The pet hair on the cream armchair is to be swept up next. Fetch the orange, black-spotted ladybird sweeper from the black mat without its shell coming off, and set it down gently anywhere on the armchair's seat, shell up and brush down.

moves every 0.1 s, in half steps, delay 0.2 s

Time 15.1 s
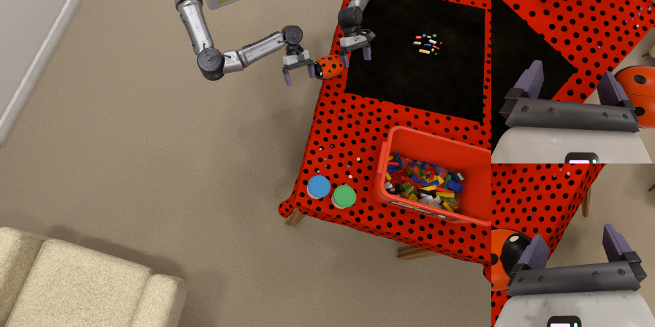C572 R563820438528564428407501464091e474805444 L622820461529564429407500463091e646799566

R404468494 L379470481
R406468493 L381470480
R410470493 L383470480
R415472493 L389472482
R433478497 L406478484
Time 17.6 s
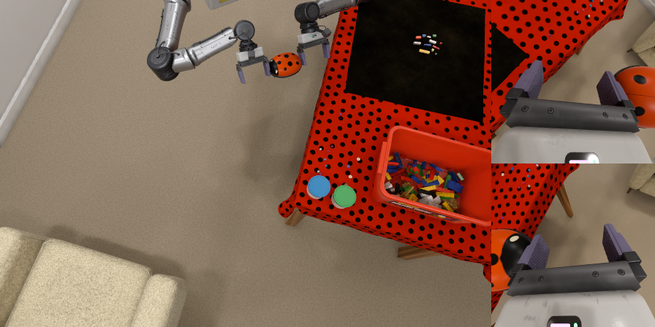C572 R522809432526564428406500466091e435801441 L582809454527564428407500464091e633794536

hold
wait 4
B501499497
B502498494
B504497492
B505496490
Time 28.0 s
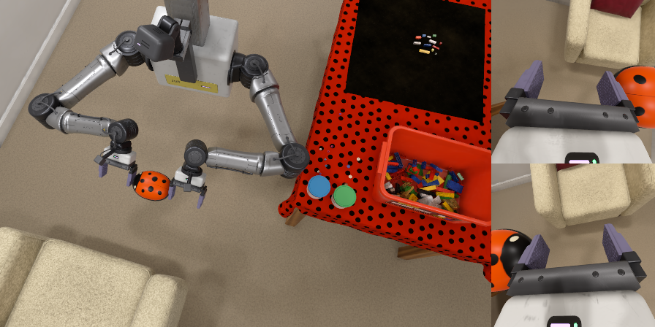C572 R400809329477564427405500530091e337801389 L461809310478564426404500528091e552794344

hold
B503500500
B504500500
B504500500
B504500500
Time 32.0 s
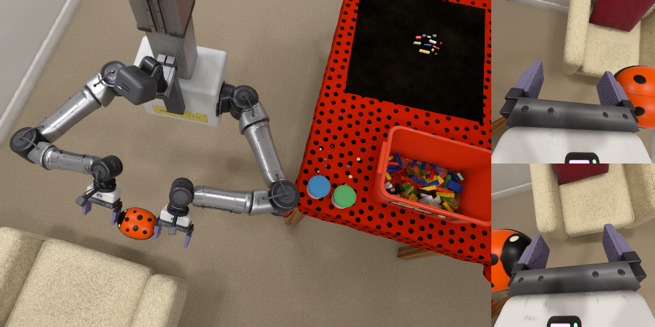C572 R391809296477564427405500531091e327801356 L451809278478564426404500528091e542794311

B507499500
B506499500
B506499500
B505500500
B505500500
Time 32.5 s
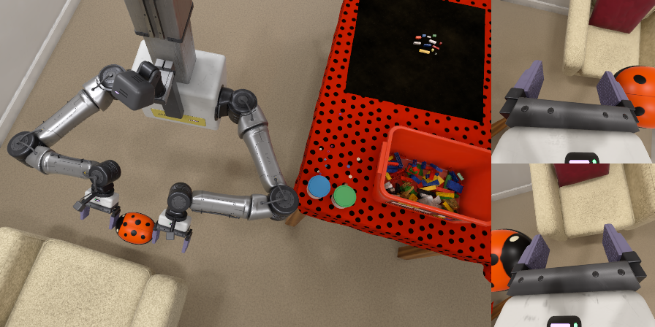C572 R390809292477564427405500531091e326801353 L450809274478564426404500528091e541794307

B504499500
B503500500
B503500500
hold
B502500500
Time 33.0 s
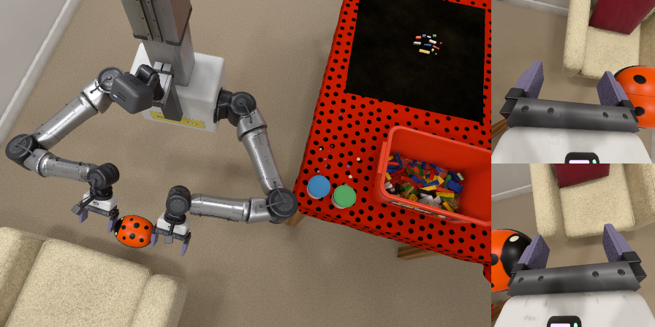C572 R389809290477564427405500531091e325801350 L449809271478564426404500528091e540794304

hold
B502500500
B510499500
B523498499
B531497499
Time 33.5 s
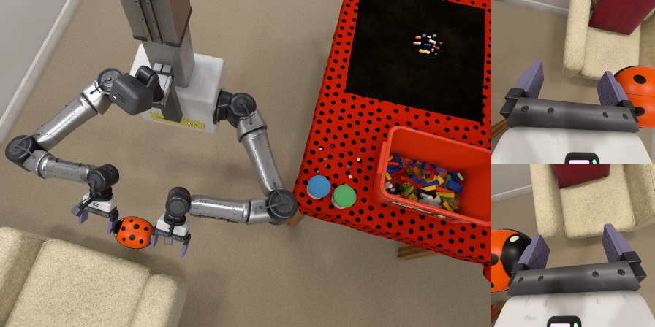C572 R389809289477564427405500531091e325801349 L450809270478564426404500528091e540794303

hold
hold
hold
hold
hold
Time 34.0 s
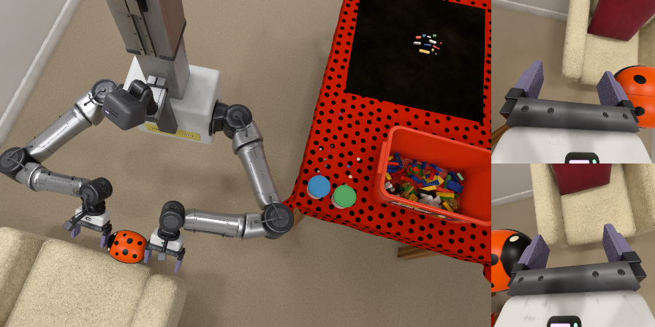C572 R385809279476564427405500531091e322801340 L446808260478564426404500528091e537794294

hold
hold
hold
hold
hold
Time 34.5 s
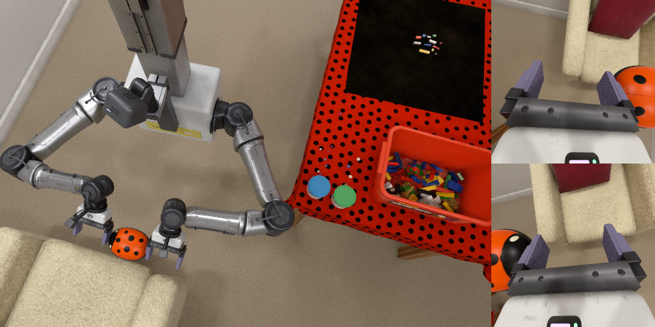C572 R386810281477564427405500531091e323801341 L447809262478564426404500528091e537794295

hold
hold
R514500499 L486502508
R514506499e507508492 L487506506e489508496
R514516499e507518492 L487516506e489518496
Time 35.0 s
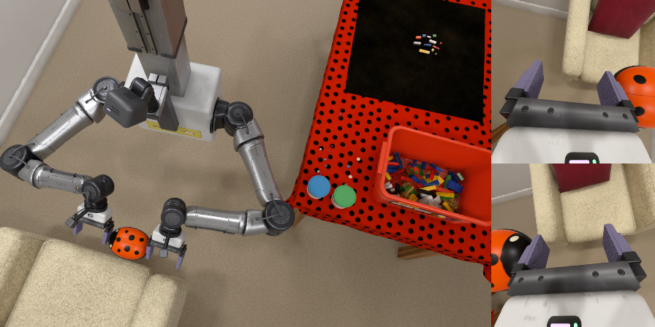C572 R386809281477564427405500531091e323801341 L447809262478564426404500529091e537794295

R514526499e507528492 L486528508e490528497
R514534499e507536492 L486536508e492536496
R514542499e507544492 L486542508e490542497
R514548499e505546493 L486548508e491546495
R516550500e505548493 L486552508e491548495
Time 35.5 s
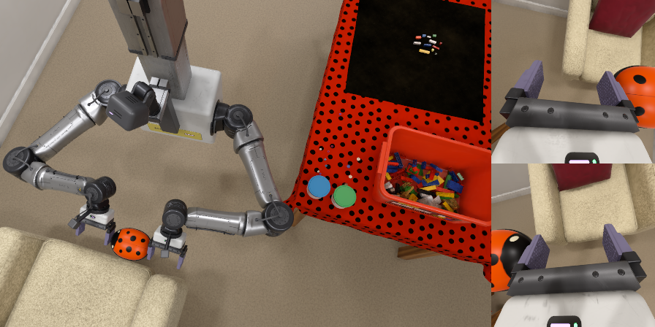C572 R386815280477564427405500531091e323807341 L447815262478564426404500529091e537800295

R514544502e507542492 L486546508e491544495
R514542499e507544492 L487544506e490542497
R513540497e507546492 L487542506e490542497
R513544497e505546493 L485546507e489544496
R514544499e505544493 L485544507e489544496
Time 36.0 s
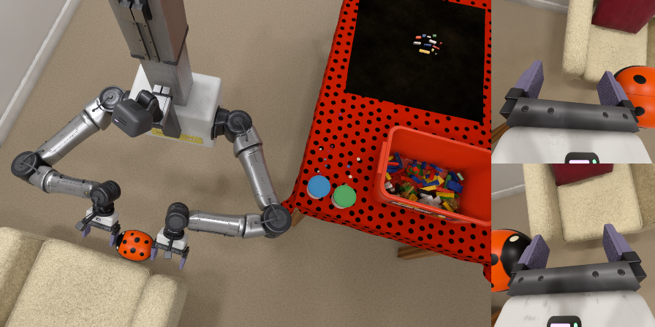C572 R386830280477564427405500531091e322822341 L447830262478564426404500529091e538815295

R513540500e507542492 L485540507e489542496
R514538499e507542492 L485540507e490542497
R514540499e507544492 L488542507e490542497
R514542499e507546492 L488544507e490544497
R514546499e507546492 L486546508e490546497
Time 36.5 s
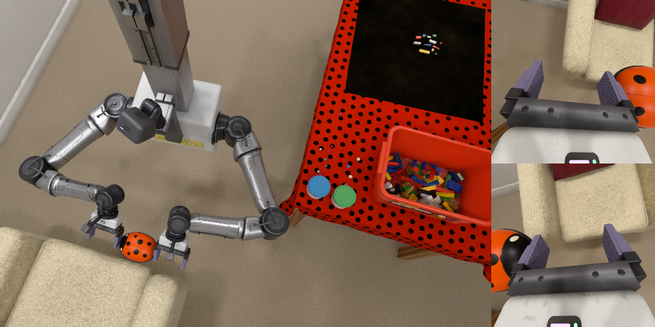C572 R386842280477564427405500531091e322834341 L446842262478564426404500529091e537827295

R514544499e507546492 L485546507e489546496
R514542499e507546492 L485546507e489546496
R514540499e507544492 L485542507e490544497
R514544499e505544493 L486544508e490544497
R514544499e505546493 L486546508e490544497
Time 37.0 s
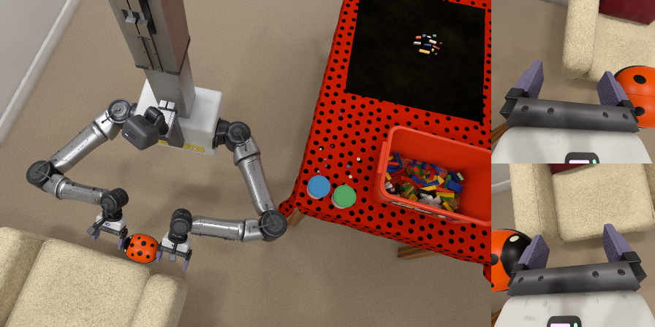C572 R386853280477564427405500531091e322844341 L446853262478564426404500528091e537837295

R514542499e507546492 L486544508e490544497
R514542499e507544492 L487542506e490544497
R514538499e507542492 L487538506e489542496
R514532499e507538492 L485534507e489536496
R514522499e507530492 L485524507e489526499
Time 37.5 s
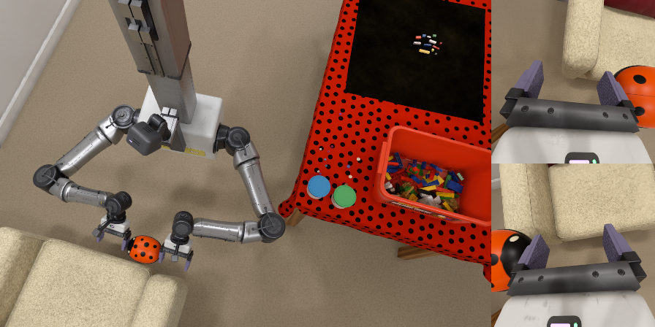C572 R386865280477564427405500531091e322856341 L447865262478564426404500529091e537849295

R514514499e507518492 L486514508e488518497
L488506507e490506497
Re507500492 Le492500496
L487500506
hold
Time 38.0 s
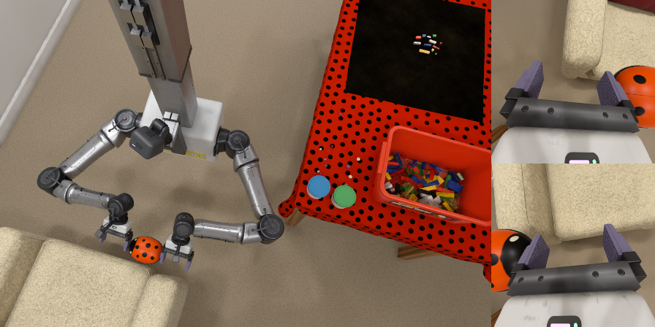C572 R386871280477564427405500531091e323863341 L447871262478564426404500529091e537856295

hold
hold
R495498497499496498500 L468500508
R471498492 L445500505501500502500
R444500490499496498500 L420502505501498502500
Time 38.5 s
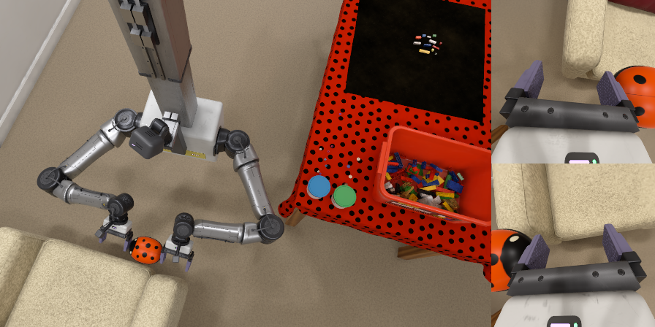C572 R386871280477564427405500530091e321862342 L446871262478564426404500528091e536856294

R427500488499494498500 L402502505501498502500
R419498487498494497500 L393500506501498502500
R416498487498494497500 L390500505501498502500e388488487
R416498487499494498500 L390500505500498500500
R415500486499494498500 L388498504498498501500
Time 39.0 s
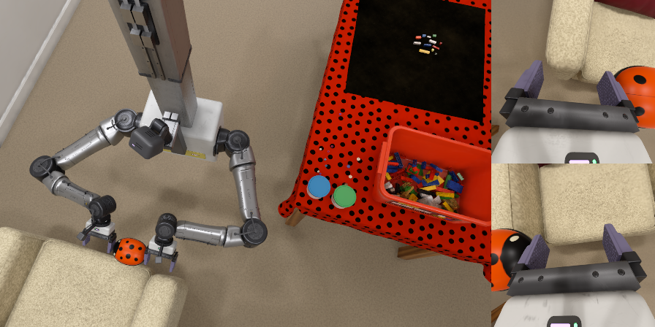C572 R368871278479564426404500528091e312863355 L429871261480564426403499526091e519855290

R415500486499494498500 L388498504500498503500
R415500486499492498500 L390500505500498503500
R418506483499492498500 L391506504501496502500
R420516479499494498500 L396516500500496500500
R431534473499494498500 L403534493498498501500
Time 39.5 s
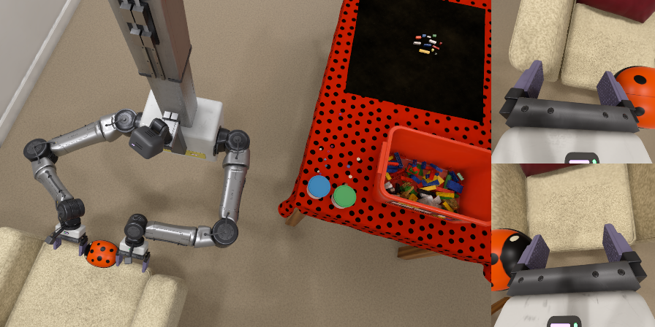C572 R341871274482564425403500523092e303863373 L403871260483564425402499522092e491853290

R441554467 L414556484
R463572463 L434574478
R482586461 L453586473
R496594460 L468592469
R503596459 L474594470
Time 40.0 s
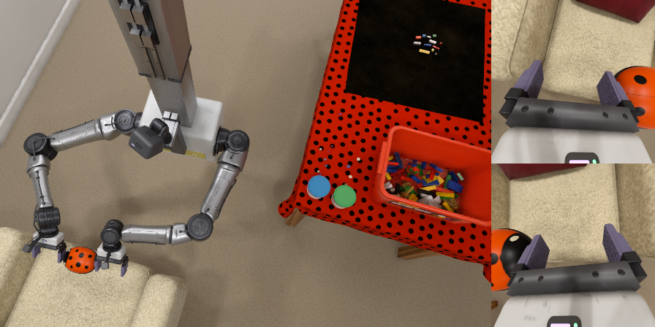C572 R318885266485564425402500520092e301868377 L381885254486564425402500518092e468861297

R506596459 L477594470
R506596459 L476594473
R508592465 L477592477
R511584471 L479586483e461526525
R514568482 L483568495e469516519
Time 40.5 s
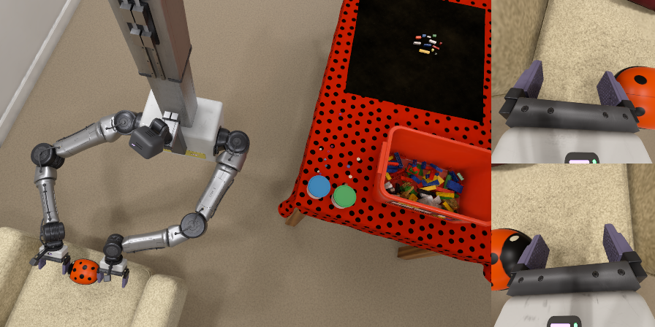C572 R315911256485564425402500520092e306878370 L377911243486564425402500518092e461875302

R517550492 L485544504
R518526496 L486524508
L486508508
R516498495
hold
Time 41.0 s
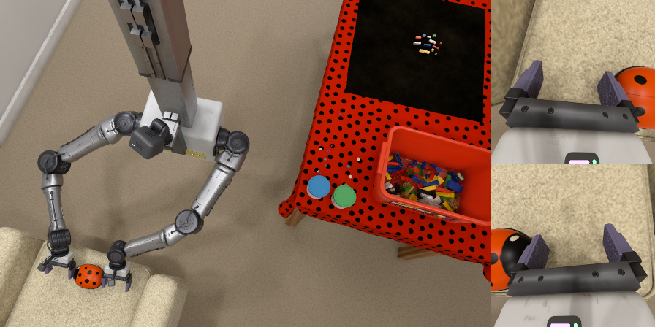C572 R314925254484564425402500520092e308883368 L377925241486564424402500518092e458878304

R516498495
hold
R516508495 L486508508
R516522495 L488522507
R519530495 L488530507
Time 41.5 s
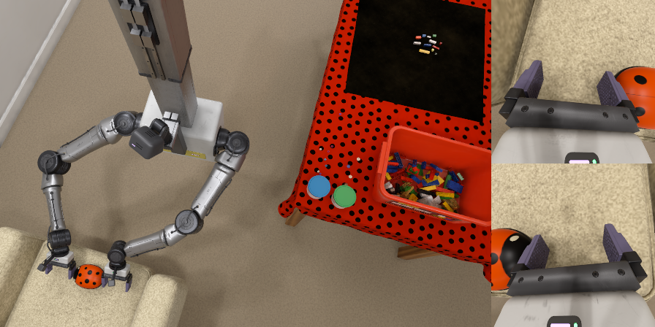C572 R314925254484564425402500520092e308884368 L377925241486564424402500518092e457879305

R519528495 L489526509
R518522496 L487520510
R516516495 L486516508
R516510495 L485510507
hold
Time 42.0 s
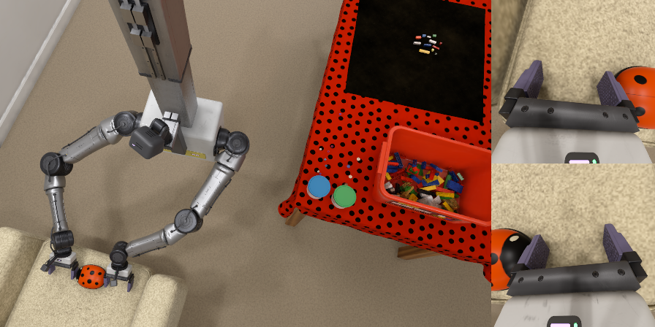C572 R314932254484564425402500520092e309886367 L377932241486564424402500518092e456882307

R517506499500498497500
hold
hold
hold
R508502501 L496502511
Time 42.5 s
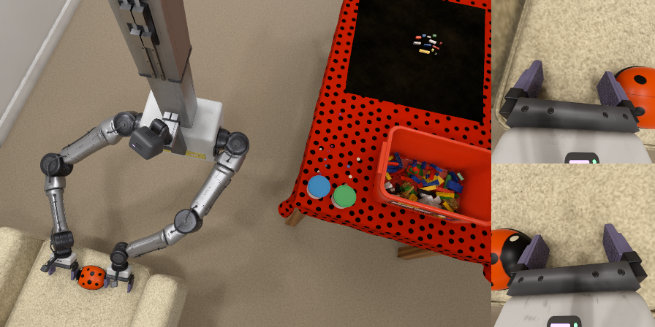C572 R314932253485564424402501520092e310887367 L377932240485564424402498518092e456882307

R501500504 L503500510
R495496507 L509496508
R491490507 L515490503
R487476513501500502500 L517476505502500499500
R489462519 L517462512
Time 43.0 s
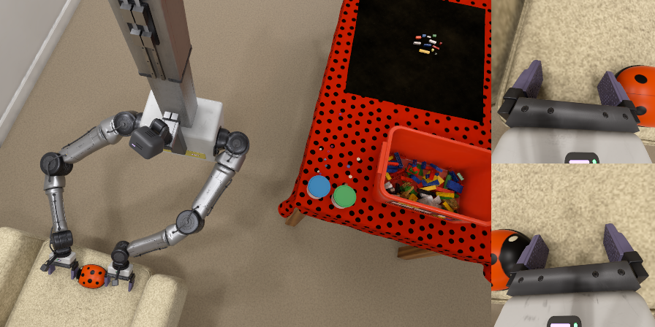C572 R313932254486564425402502519094e309886368 L378932242484564425402499519094e460882304

R492448529503500500500 L519450524502500499500
R497440541 L519442534503500498500
R501434550 L516434546
R506430556503500500500 L513430556
R511428560 L513428561502502499500
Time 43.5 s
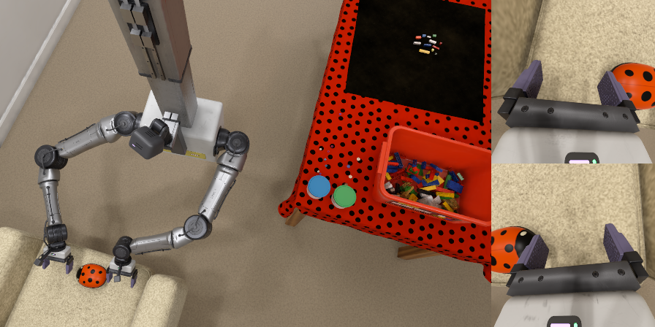C572 R312919262486565426402501519094e303878378 L383919248485565426402499520094e470874297

R513428561502500499500 L513428561503502498500
R513432559502500499500 L513430559
R512438554503500500500 L510436555e508460494
R509448544 L509450544502500499500e505466496
R506462531502500499500 L506462531e503474498
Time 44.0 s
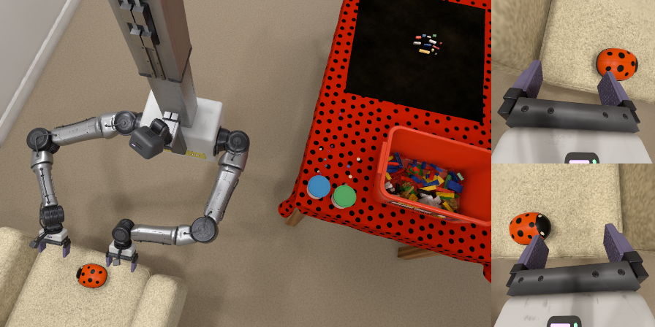C572 R315900278486566427402500519094e298868391 L387900264485566427402500521094e476863294

R502480516e497488515 L504480515503500500500
L501494504
hold
hold
hold
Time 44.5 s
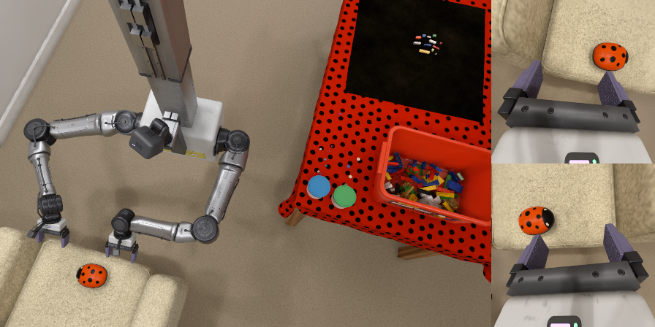C572 R316893284486567427402500519094e297865395 L388893270485567428402500521094e476859294

hold
hold
hold
hold
hold
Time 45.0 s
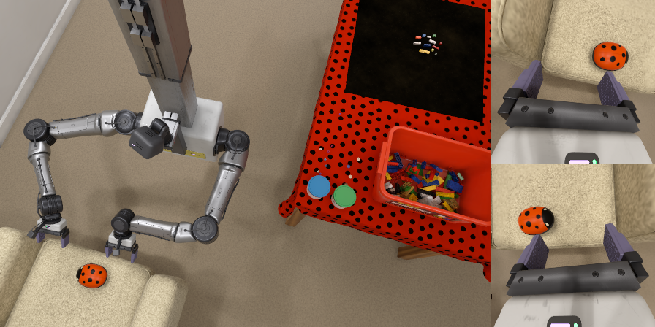C572 R316893284486567427402500519094e297865395 L388893270485568428402500521094e476859294

hold
hold
hold
hold
hold
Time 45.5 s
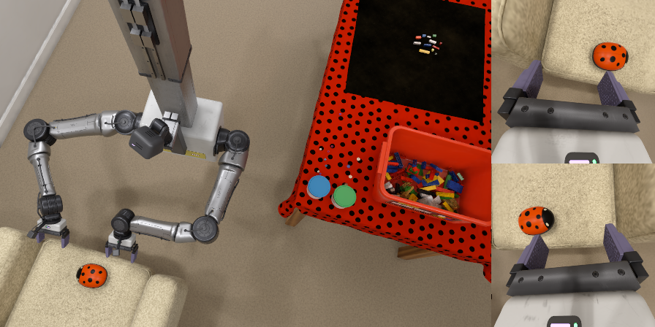C572 R316893284486567427402500519094e297865395 L388893270485567428402500521094e476859294

done
